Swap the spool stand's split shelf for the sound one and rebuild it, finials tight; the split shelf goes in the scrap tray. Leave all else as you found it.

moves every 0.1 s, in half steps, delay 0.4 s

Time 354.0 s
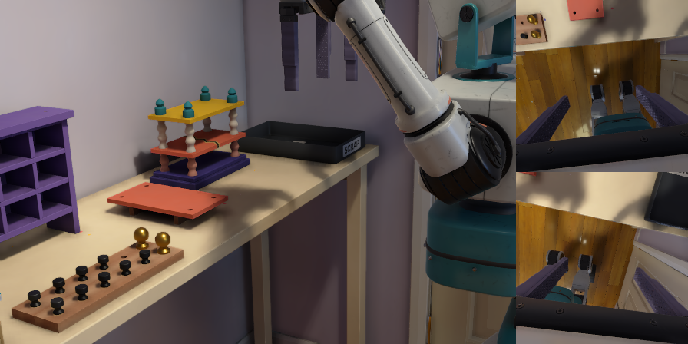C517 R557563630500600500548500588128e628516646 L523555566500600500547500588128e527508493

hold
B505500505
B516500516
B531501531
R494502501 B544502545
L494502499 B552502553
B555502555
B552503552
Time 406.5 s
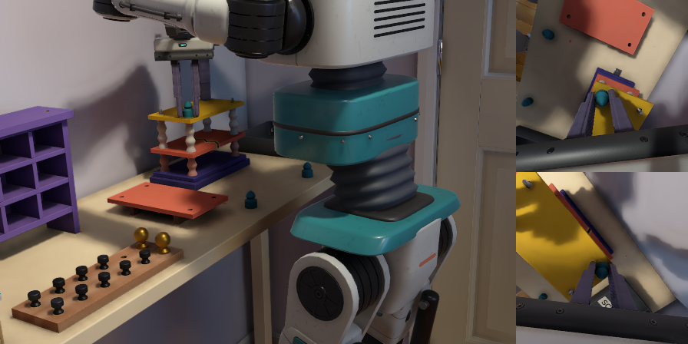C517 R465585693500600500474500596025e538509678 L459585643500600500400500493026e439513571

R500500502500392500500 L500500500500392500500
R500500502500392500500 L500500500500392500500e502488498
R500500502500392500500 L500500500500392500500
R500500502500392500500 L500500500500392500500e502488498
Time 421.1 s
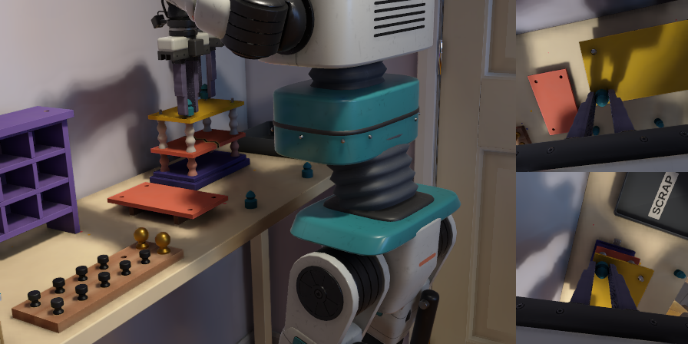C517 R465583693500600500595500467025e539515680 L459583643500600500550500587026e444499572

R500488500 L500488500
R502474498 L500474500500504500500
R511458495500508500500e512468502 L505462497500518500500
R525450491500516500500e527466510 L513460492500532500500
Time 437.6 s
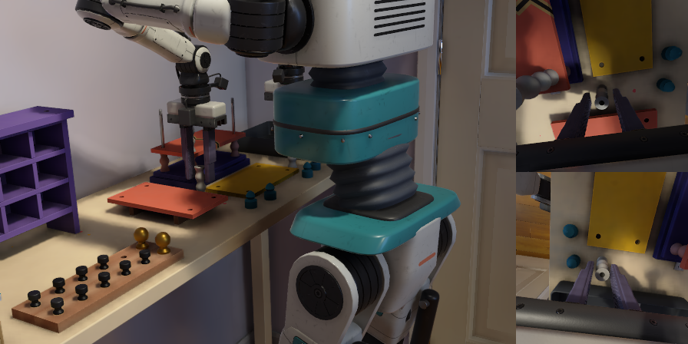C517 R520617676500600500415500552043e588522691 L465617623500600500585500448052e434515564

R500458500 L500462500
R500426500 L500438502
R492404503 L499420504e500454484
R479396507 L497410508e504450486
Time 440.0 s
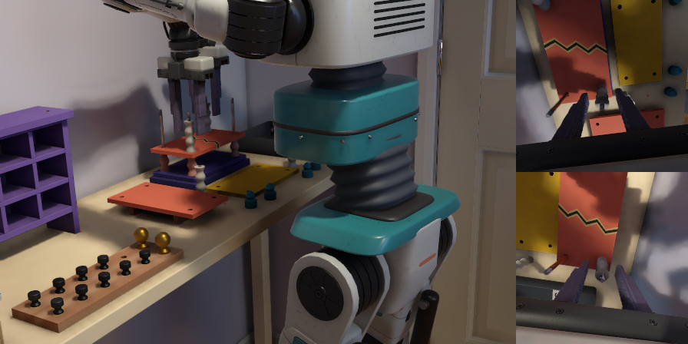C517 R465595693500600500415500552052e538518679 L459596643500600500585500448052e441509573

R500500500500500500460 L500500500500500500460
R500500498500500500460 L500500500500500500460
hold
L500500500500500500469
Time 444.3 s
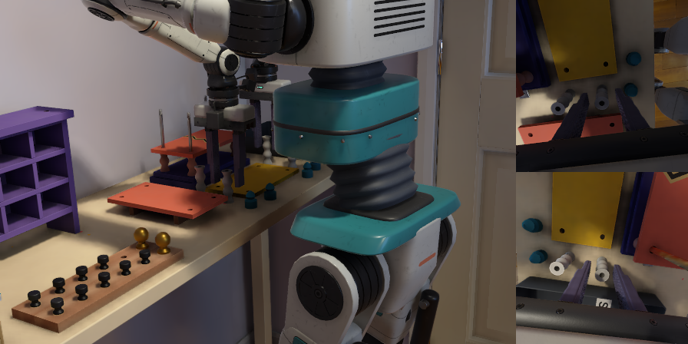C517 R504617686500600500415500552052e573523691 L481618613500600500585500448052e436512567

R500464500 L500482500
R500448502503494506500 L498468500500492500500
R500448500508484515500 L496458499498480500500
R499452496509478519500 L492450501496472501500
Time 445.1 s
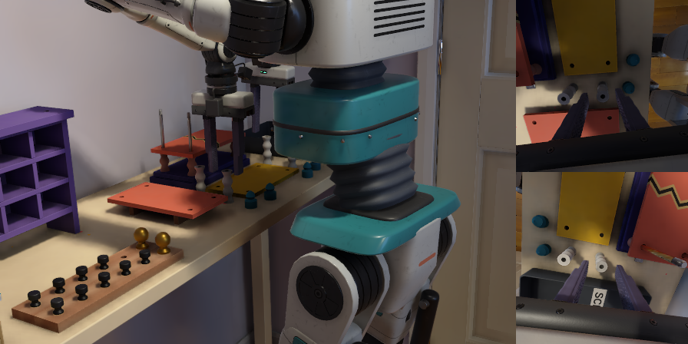C517 R504606686492600504411491545052e579519691 L480609613500600499590500457052e436508565

R475504462503472521500 L445482503494468501500
R475506462501472522500 L439492504496466501500
R477508463501472522500 L437504503496462499500
R477506464499472522500 L435510505496462499540
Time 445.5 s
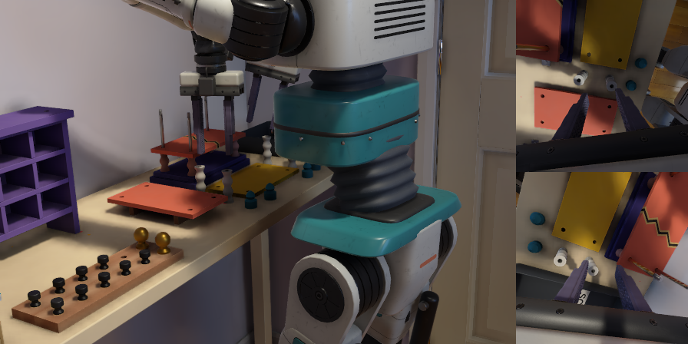C517 R500601680474596507407473525052e588518690 L474599613500600497598500481052e435501560

R476504466497472522500 L435512503496462501540
R476504466497472524500 L435512503496462501540e493508491
R478504467497472524500 L437512503496464499540e495506493
R478506467495472524500 L437512503496462499540
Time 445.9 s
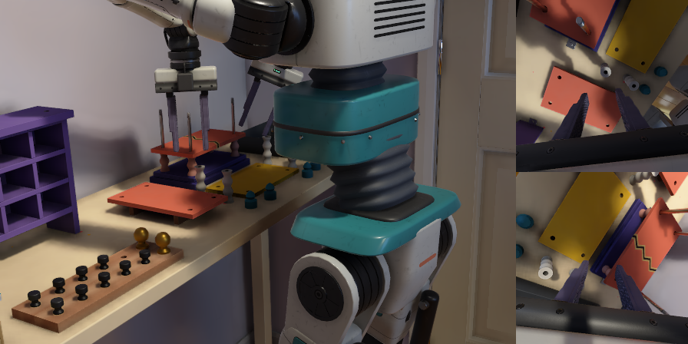C517 R494602672457590501410457504052e593521690 L460598614501600494600499509052e432502555

R478506467491474525500 L435512505498462500523
R480506469491476525500 L435514505498462498500
R480506471491476525500 L437512503496462497500
R475508476488478527500 L441514504496464499500
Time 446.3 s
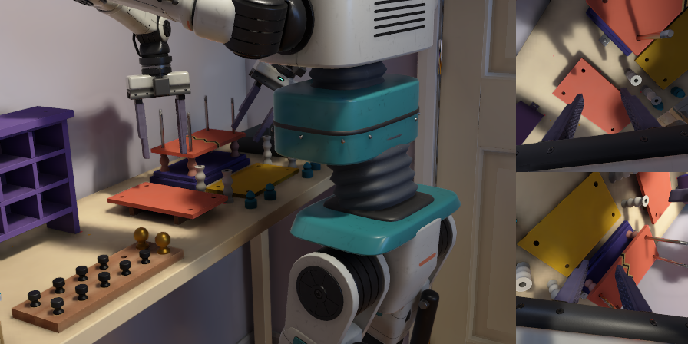C517 R489603664443581487420442486052e596524689 L446601615504600491593500537082e430504553

R472508480486482528500 L447518505498468500500
R472508484486488530500 L457526504498472500500
R471508490484494532500 L467532504498472500500
R471506494484500532500 L477538503498474498500
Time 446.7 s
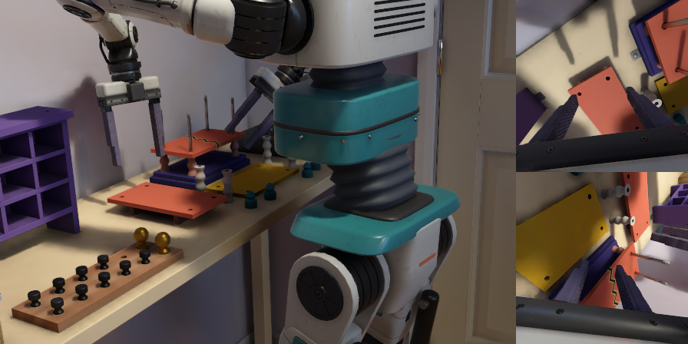C517 R484604657433568470436427478052e598528689 L431603616509599490578499563094e429509552

R470500496485508532500 L486540502500476498500e501522508
R468496496488516531500 L494534501500480500500
R470496496490522527500 L500522500
R472498496491526525500 L502514500
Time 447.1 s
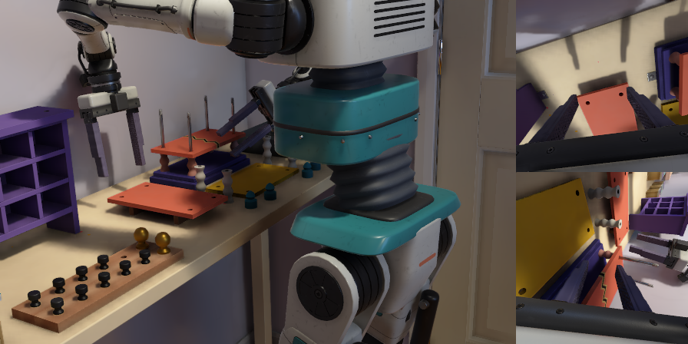C517 R478606655422547458456412484052e599542686 L423610617512599491562500579094e429515554

R472498496493528523500
R474498496495530522500
R474496496497532520500
R480498499498526516500 L498500500
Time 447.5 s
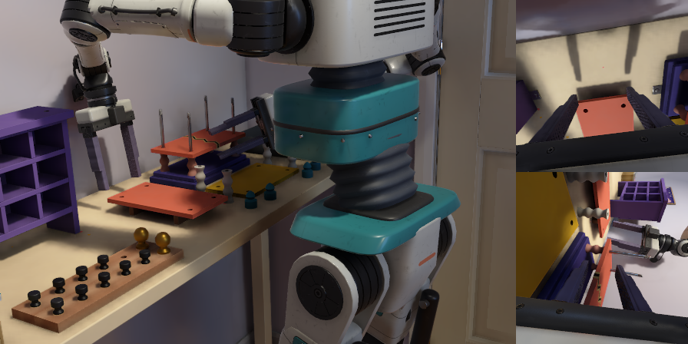C517 R471606654409525466475403497052e602560678 L422616617514599492552500585094e429519556

R492500501499514508500
hold
hold
hold
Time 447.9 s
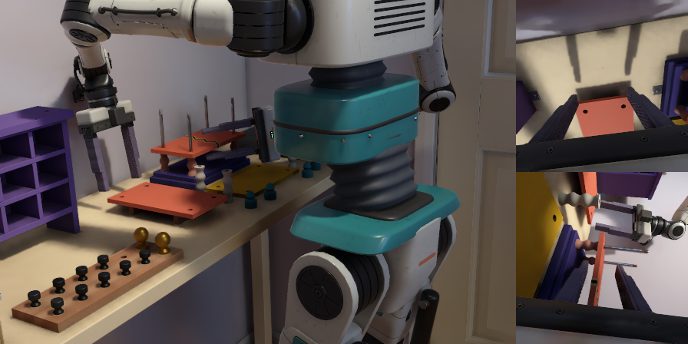C517 R465605653401509486490401504052e604579661 L422617617513599492553500585094e429519556

R498500498500500500460
R500500500500500500460
R500500500500500500460
hold
hold
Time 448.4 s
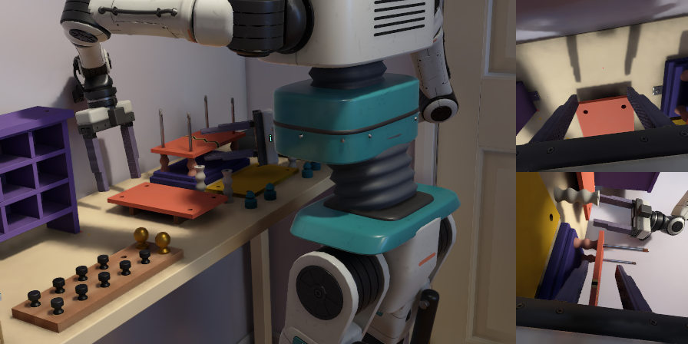C517 R465605654401507490493400505052e605584654 L421617617513599492553500585094e429520556

R500500500500500500467
hold
hold
hold
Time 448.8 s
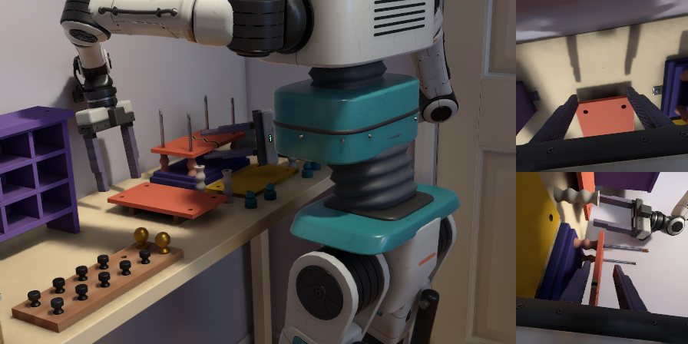C517 R464605654401507490493400505033e604584654 L421617617513599492553500585094e429520556

hold
R500492500
R500474500
R500456500
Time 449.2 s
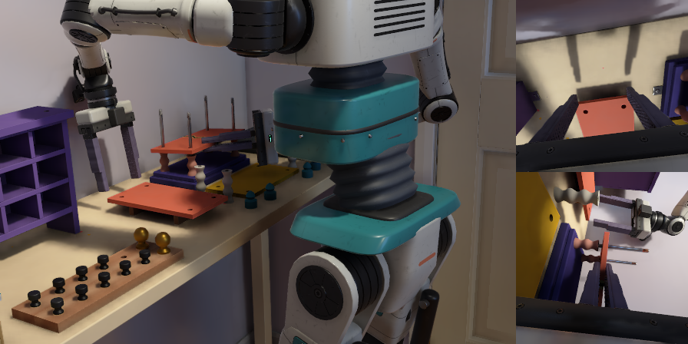C517 R464605654401507490493400505009e604584654 L421617617513599492553500585094e429520556

R500440500
R500430500
R500428500
R498430500
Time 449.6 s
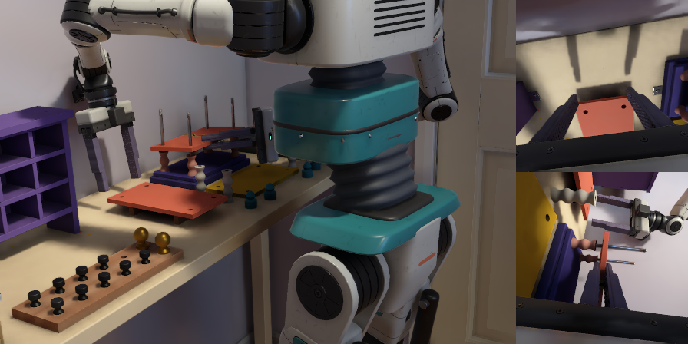C517 R464603654401507490492400505009e605583656 L421617617513599492553500585094e429520556

R498430500
R501430504500504498500
R504432513495518493500
R511440526491528491500
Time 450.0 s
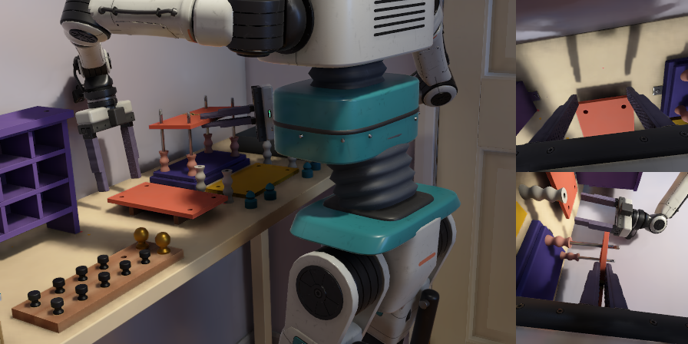C517 R465589654401507490492400505009e606575665 L421617617513599492553500585094e429520556

R523452539491530489500
R533468553489530488500
R538488562487530490500
R539500566487532490500
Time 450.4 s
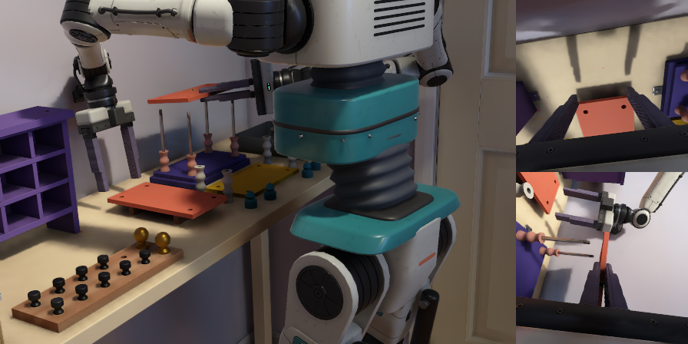C517 R465573655401510497490401507009e605565673 L421617617513599492553500585094e429520556

R541508566487532490500
R542510564487532490500
R542510564487532492500
R544512565487532494500
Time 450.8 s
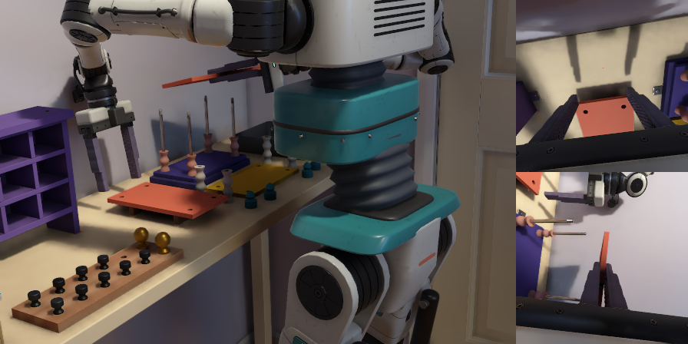C517 R472566666404520518484403519009e608558676 L421617617513599492553500585094e429520556

R544510565487532494500
R544510565485532494500
R544510565484532496500
R544510563484532496500
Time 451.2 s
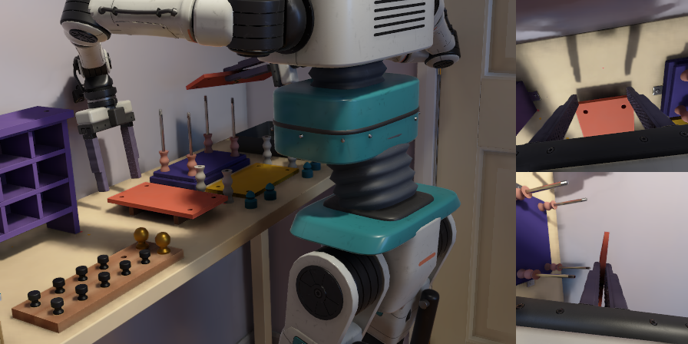C517 R481568680413530539483407534009e612555676 L421617617514599492553500585094e429520556

R544510563484530496500
R544510561484530498500e503484506
R546510561486532500500e501488504
R546510561486532500500e502492502
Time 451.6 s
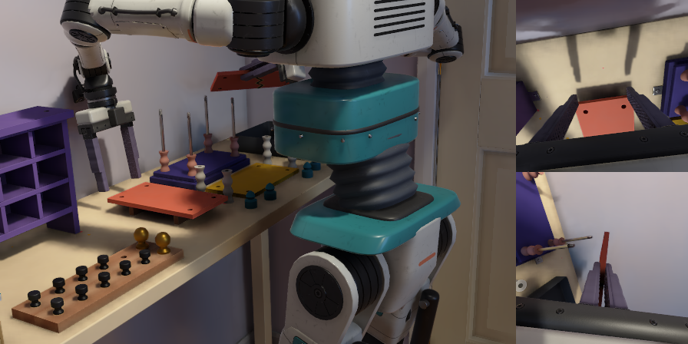C517 R491571695425539554490413548009e614552677 L421617617513599492553500585094e429520556

R546510561484532502500e500492502
R544512559484532502500e497496504
R545518557484532502500
R541528552485532504500
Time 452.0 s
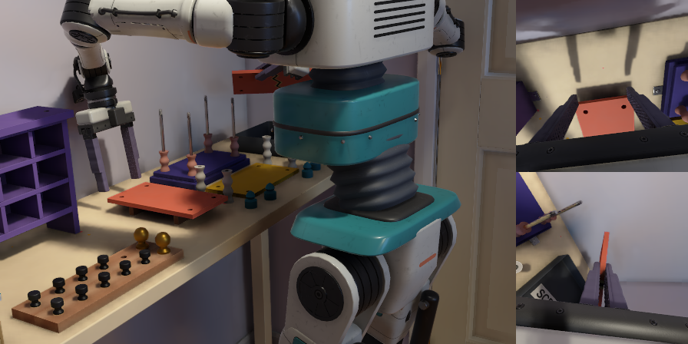C517 R501573709440547565502420560009e615549677 L421617617513599492553500585094e429520556

R534542543485530506500
R528554532487530506500
R519560521487530506500
R511552510489524505500
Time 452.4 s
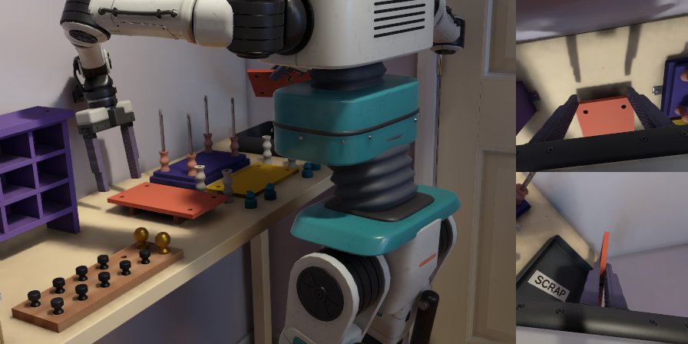C517 R511576722457556571519428567009e615548678 L421617617513599492553500585094e429520556

R504530503
R500512498
R500502498500500500500
hold
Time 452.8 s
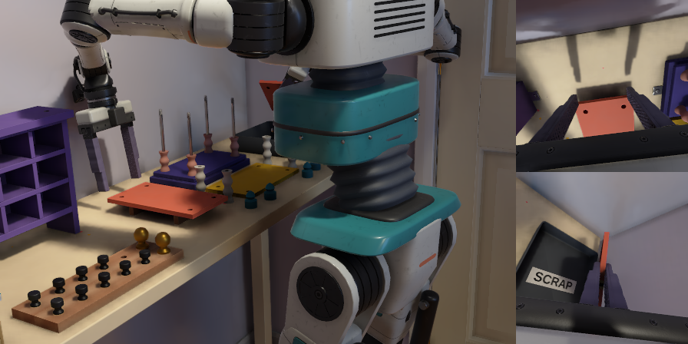C517 R517588729471562573538438568009e612554677 L421617617513599492553500585094e429520556

hold
R500510500
R500522500
R500536500
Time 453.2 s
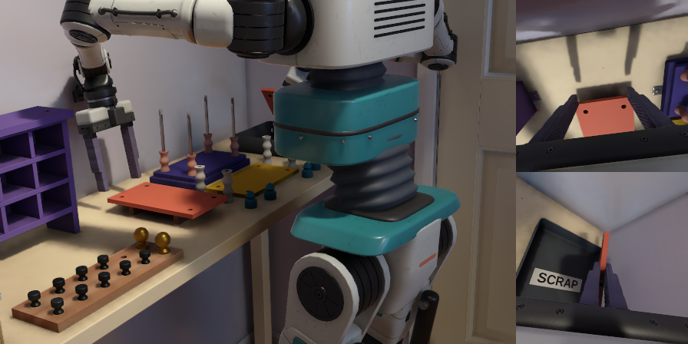C517 R518592730474563573542440568009e610557676 L421617617513599492553500585094e429520556

R500544500
R500540500
R500534498500500498500
R500526498
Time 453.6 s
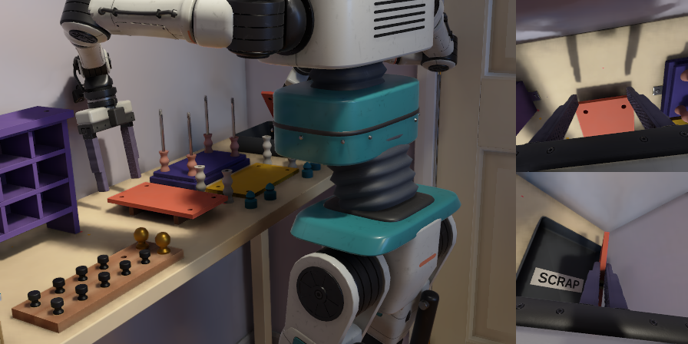C517 R518595730474563573542440568009e610558676 L421617617513599492553500585094e429520556

R500520500500500500540
R500512500498500502540
R500508500498500502540
R500506500500500502540
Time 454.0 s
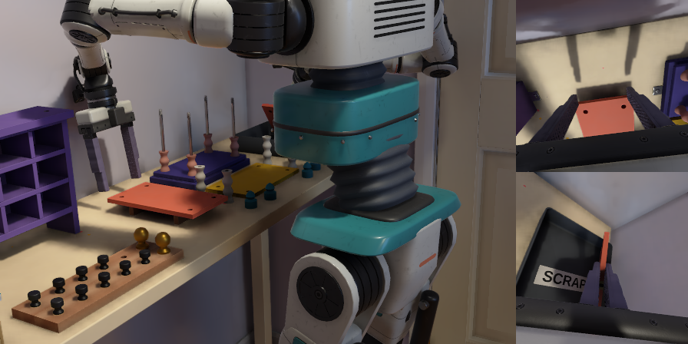C517 R518604730474563573542439568009e610561674 L421617617513599492553500585094e429520556

R500504498499500504540
R500500500499500504540
R500498500500500502523
hold
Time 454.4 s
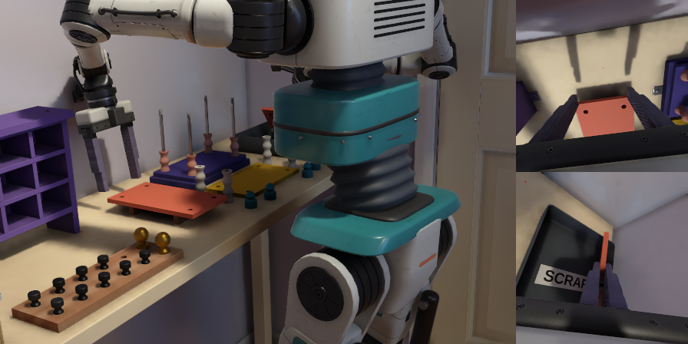C517 R518605730475564573541439568015e609562674 L421617617513599492553500585094e429520556

hold
hold
R500502500
R497512495
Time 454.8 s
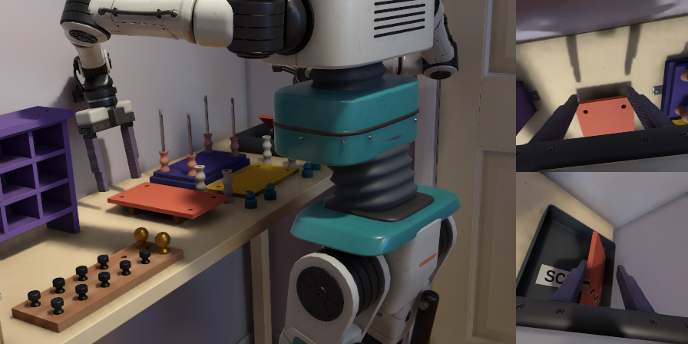C517 R518606730474564573542440568068e610562674 L421617617513599492553500585094e429520556

R493526491
R492536487
R492538485
R494534487
R495530491
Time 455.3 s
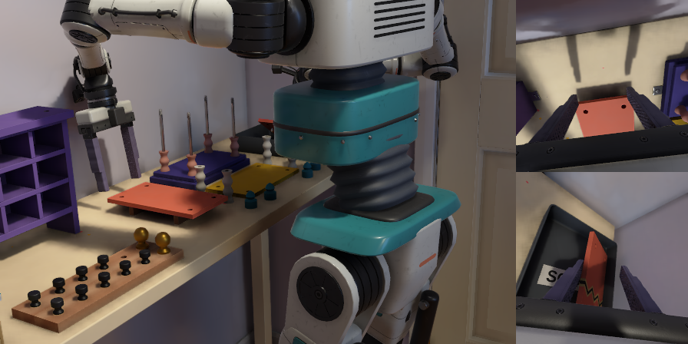C517 R517608729474564573542440568070e610562673 L421617617513599492553500585094e429520556

R493520491
R493512489
R493506489
R494502487
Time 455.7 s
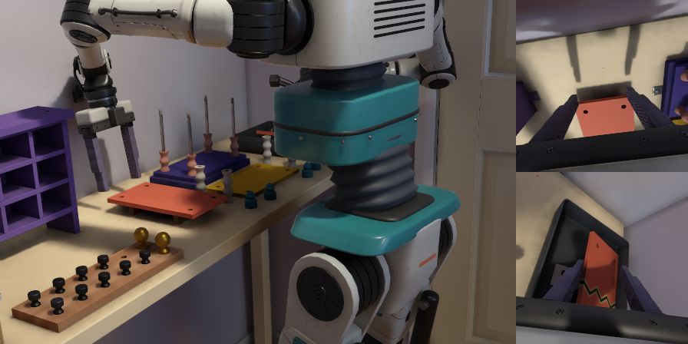C517 R515616726474564573542440568070e608567671 L421617617513599492553500585094e429520556

R493498489
R495500491
R497500495
hold
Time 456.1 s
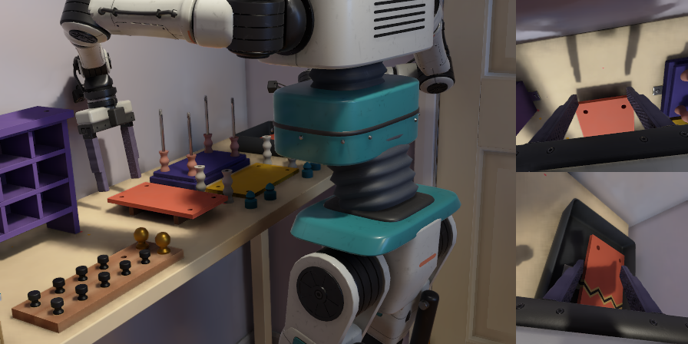C517 R514618724474564573542440568070e607570670 L421617617513599492553500585094e429520556

hold
hold
R500472500
R498442498
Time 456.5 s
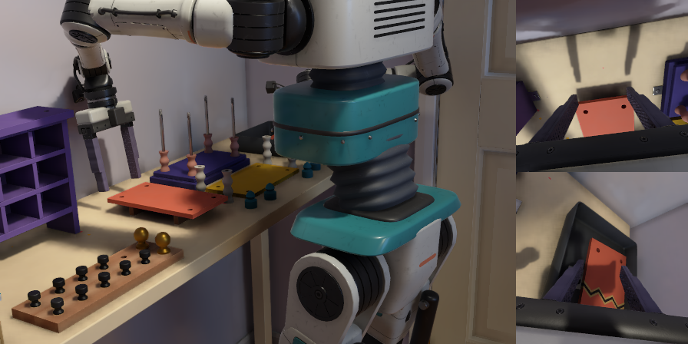C517 R513618722474564573542440568070e606571669 L421617617513599492553500585094e429520556

R496422485494502497500e491474523
R494418469488504496500
R486436444486504498500
R477462416486502498500
R473480399484504496500
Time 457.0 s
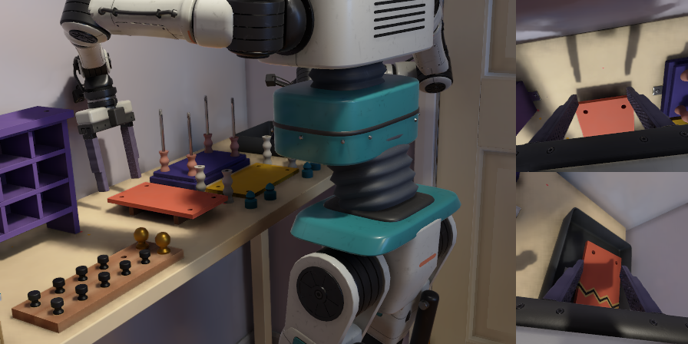C517 R513612722474564573542440568070e606569671 L421617617513599492553500585094e429520556

R472494393484504496500
R476500410488504498500
R481502429490502499500
R482500437490502499500e452508497
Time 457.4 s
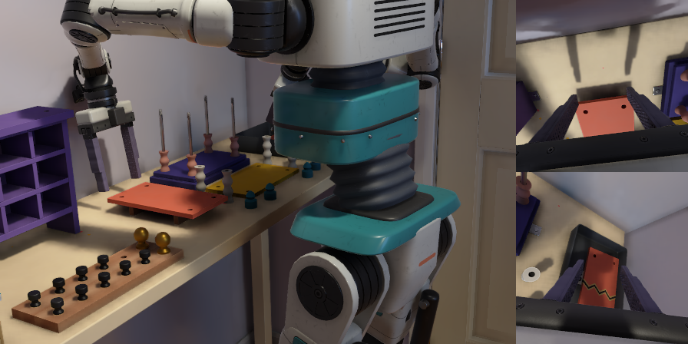C517 R510598710476571567542446573070e598568674 L421617617513599492553500585094e429520556

R478500436490502499524e454454542
R477500430488502498500e448408572
R484500427488502498500e439402560
R481502417486502498500e426414538
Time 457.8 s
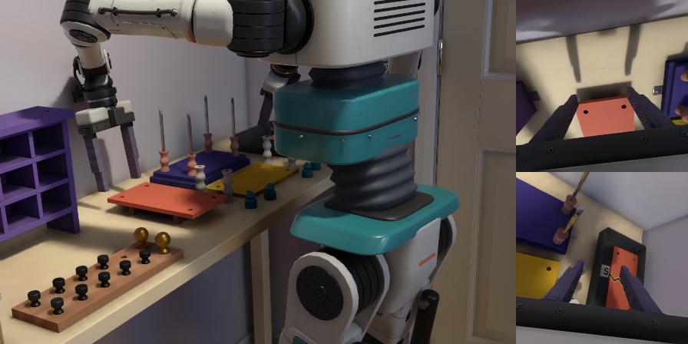C517 R505597690479577560543452577070e584576670 L421617617513599492553500585094e429520556

R475502400482504498500e407426518
R471500389480504497500e395440498
R470498383480504497500e394450481
R470498381482504500500e397450472
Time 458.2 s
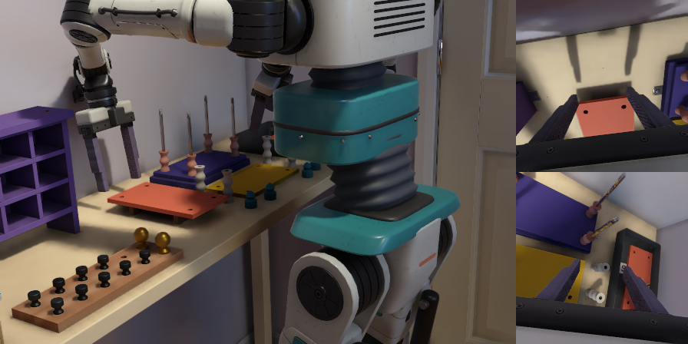C517 R500597674481581555544457579093e571561681 L421617617513599492553500585094e429520556

R470498383482504500500e402442464
R470500383480502499500e409434457
R470498383480502499500e416428450
R470498383482504500500e420424439
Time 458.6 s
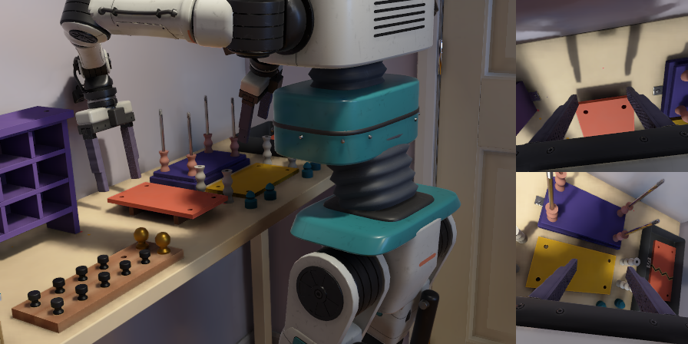C517 R495596654483587546545465582094e549547681 L421617617513599492553500585094e429520556

R468498383482504500500e430446434
R468500383480502499500e443484432
R469508385480502499500
R470522393482502502500
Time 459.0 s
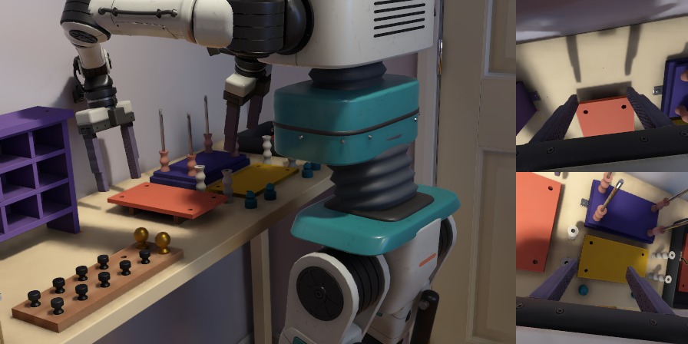C517 R489596628485592535547475585094e528533671 L421617617513599492553500585094e429520556

R474546410482502502500
R481570431484502502500
R490582458486502502500
R495574481488502500500e514558502
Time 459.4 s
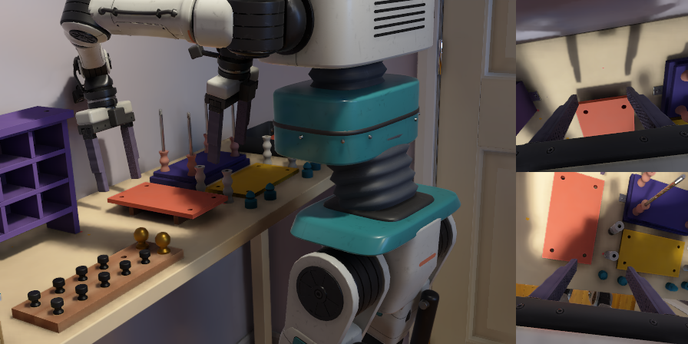C517 R481597599487597522550487586094e514528655 L421617617513599492553500585094e429520556

R499546496
R500520500498500502500
hold
hold
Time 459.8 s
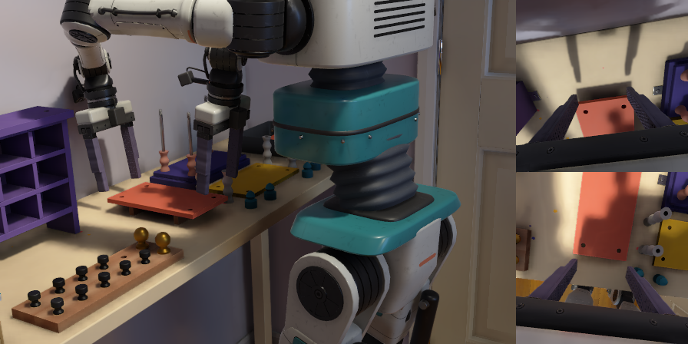C517 R477610583487598511552497585094e510538646 L421617617513599492553500585094e429520556

R500510500 L500510500
R500522500 L500522500
R500530502 L502530500
R500532502 L502532500
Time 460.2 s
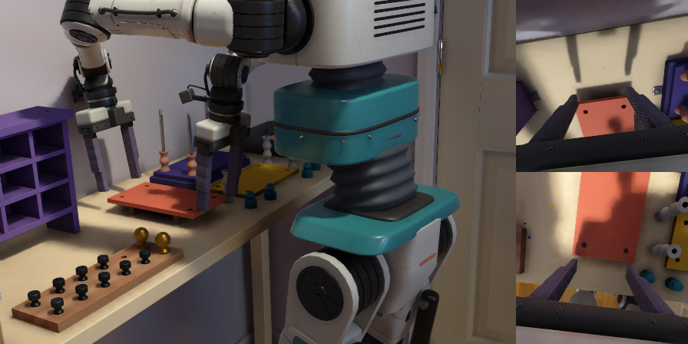C517 R477617582487599509553500585094e512543647 L421617617513599492553500585094e429520556

R500528500 L500528500
R502524500 L500524500
R500514500 L500514500
R500504500
